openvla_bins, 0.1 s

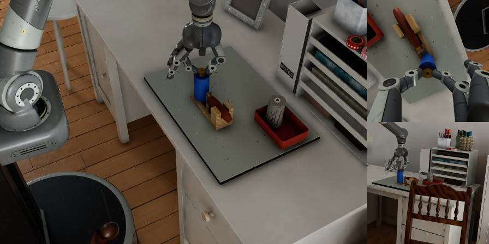R 57 -168 1384, 2 68 73, -100 -4 6, 19, tips 0 -23 174, 30 95 176, 0 20 177, -30 100 175. Base. Camera 1051, -2 -68 -73

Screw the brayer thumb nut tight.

128 128 128 128 128 128 9 128 116 134 128 128 128 128 146 138 128 128 128 128 128 128
